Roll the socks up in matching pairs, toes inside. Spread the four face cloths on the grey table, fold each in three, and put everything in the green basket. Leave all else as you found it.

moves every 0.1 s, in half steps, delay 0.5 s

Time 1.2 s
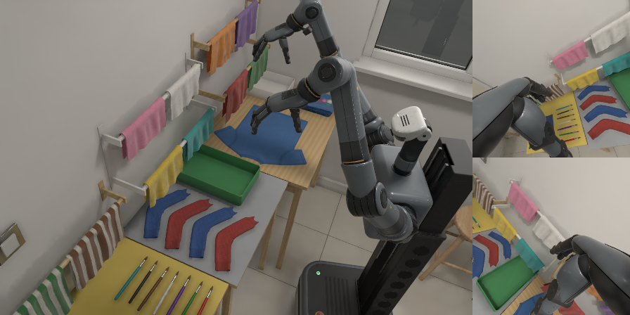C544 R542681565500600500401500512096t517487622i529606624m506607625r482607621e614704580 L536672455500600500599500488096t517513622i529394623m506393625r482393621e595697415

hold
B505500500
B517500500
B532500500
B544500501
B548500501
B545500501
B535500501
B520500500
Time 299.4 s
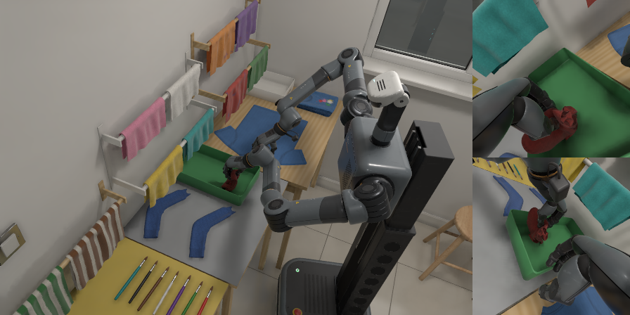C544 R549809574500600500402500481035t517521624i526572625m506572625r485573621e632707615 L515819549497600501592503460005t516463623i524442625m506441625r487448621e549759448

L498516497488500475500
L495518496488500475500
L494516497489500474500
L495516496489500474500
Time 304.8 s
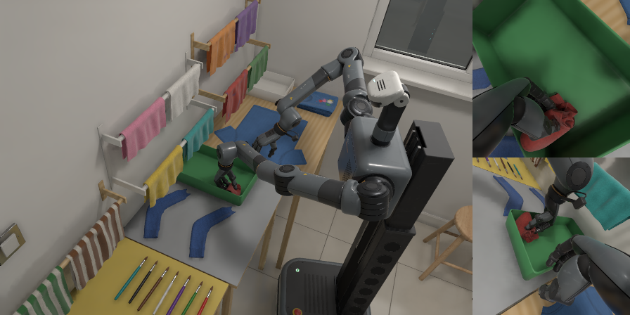C544 R549810574500600500402500481035t517521624i526572625m506572625r485573621e632706615 L513831543553581476574442466010t516468624i525441625m506441625r486442621e555748475

L497500502512500525500t501508499i500495500m500495500r499494500e482486464
L497500502512500528500t500505500i500498500m500498500r500497500
L497498502512500528500t499506501i501495500m500494500r499493500
L500500500512500525500t499502501i500497500m500497500r500497500
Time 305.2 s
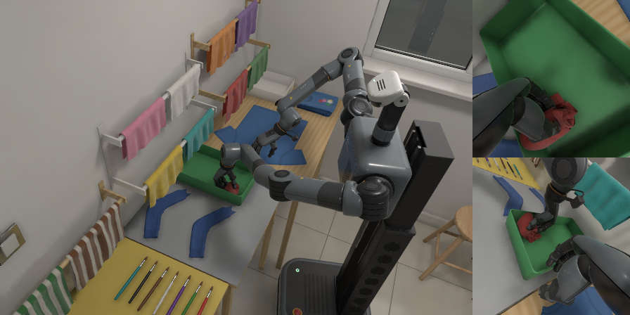C544 R549810574500600500402500481035t517521624i526572625m506572625r485573621e632706615 L511831544539590483582457463015t517469623i525437625m506437624r486438621e549746465

L502496499511500519500t499502500i500496500m500496500r500496500
L502490499508500514500t500501500
L500482500506500510500t500502500i500497500m500498500r500497500
L500474500503500510500m500498500
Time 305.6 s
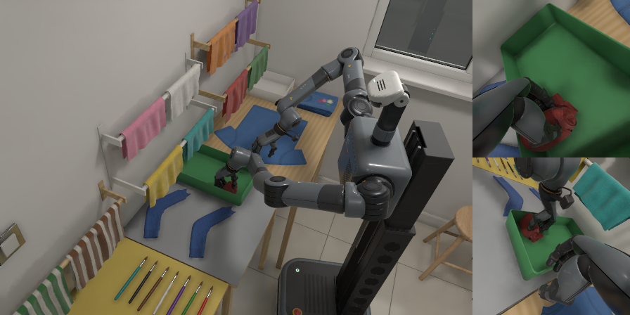C544 R549810574500600500402500481035t517521624i526572625m506572625r485573621e632706615 L510831544522597490589476461025t518475623i525433624m506433624r486433621e546744458

L500466500503500510500t500502500
L502462499505500509500i500498500m500498500r500499500e491478489
L502456496503496505500t500502500r500499500
L503450489501490502500t500502500i500498500m500498500r500498500
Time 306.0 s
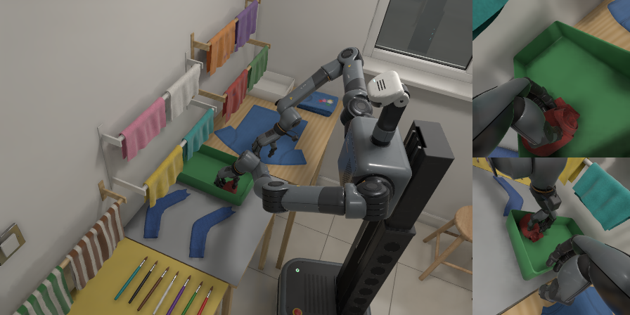C544 R549809574500600500402500481035t517521624i526572625m506572625r485573621e632706615 L509829544507600497591492459033t517478623i526429624m506429624r485428621e545744453

L505438485500488500500r500498500
L507434480500490500500i500499500e490460475
L505452485500494500500
hold
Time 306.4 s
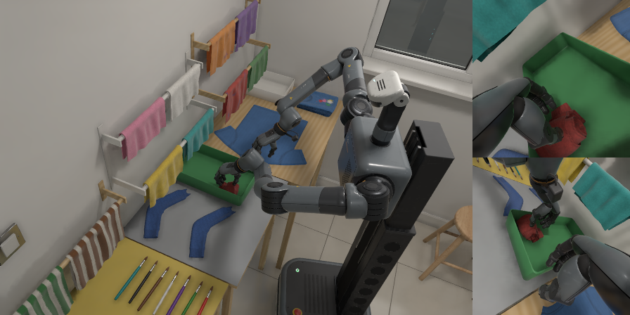C544 R549809574500600500402500481035t517521624i526572625m506572625r485573621e632706615 L509821544501600500592499460037t517480623i526427625m506427624r485427621e543739450

L500498500
hold
L498502501497500499500t500502500i500498500m500498500r500498500
L498522504495502491500t500507500i501494500m500493500r499494500
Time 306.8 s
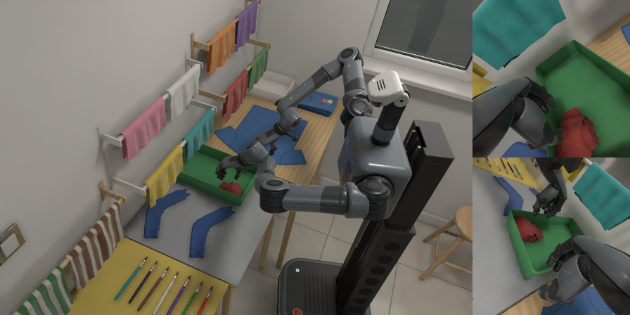C544 R550810574500600500402500481035t517521624i526572625m506572625r485573621e632707615 L510808541500600501594500467039t517481623i526425625m506425624r485425621e541733445

L496550509492506479500t500502500i500498500m500498500r500498500
L494562510489508474500t500506500i501495500m500494500r500495500
L493558511489508474500t500501500i500499500m500499500r500499500
L495550507490506475500t500507500i501493500m500493500r499493500
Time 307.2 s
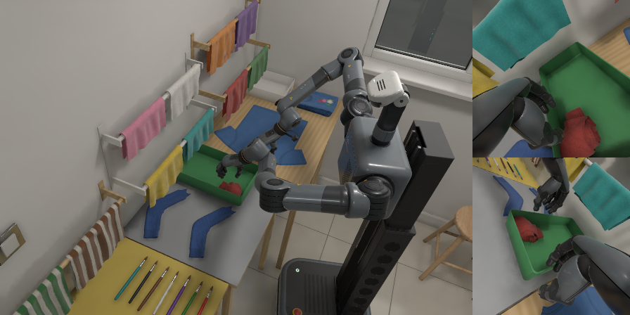C544 R549810574500600500402500481035t517521624i526572625m506572625r485573621e632707615 L510808541501600500595500467039t517481623i526425625m506425624r485425621e541732446

L496542505490506475500t500501500i500499500m500499500r500499500
L498536501494506485500t500506500i501494500m500494500r499494500e513516530
L500530500t500501500i500499500m500499500r500499500e508510514
L500524500502500503500t500507500i501494500m500494500r499494500
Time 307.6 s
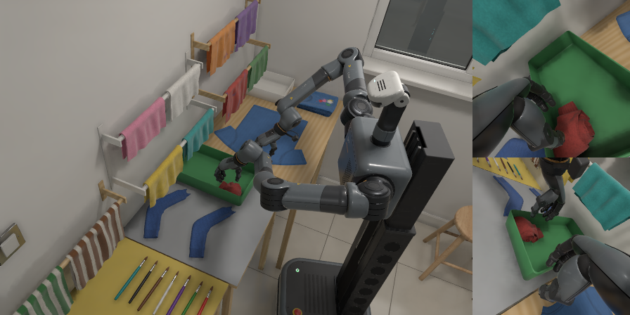C544 R549810574500600500402500481035t517521624i526572625m506572625r485573621e632706615 L510820543519598492591480463051t517487623i527420625m506419624r484420621e543738453

L502522499t500501500i500499500m500499500r500499500
L503520498502500503500t500506500i501494500m500494500r499494500
L502514499502500503500t500501500i500499500m500499500r500499500
L500506500t500504500i500496500m500496500r500496500
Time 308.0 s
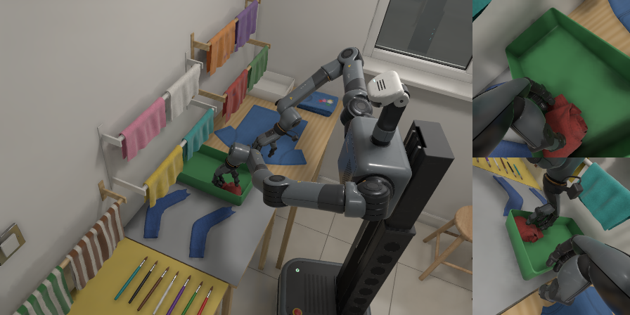C544 R549809574500600500402500481035t517521624i526572625m506572625r485573621e632706615 L510828543530595487586468461058t517490623i527416625m506415624r484416621e546742459

L498504501499500498500t500499500i500500499m500501500r500501500
L494504501498500497500i500499500
L492504502497498495500i500501500m500502500r500501500
L493504504497500495500t500497500i500502500r501506500
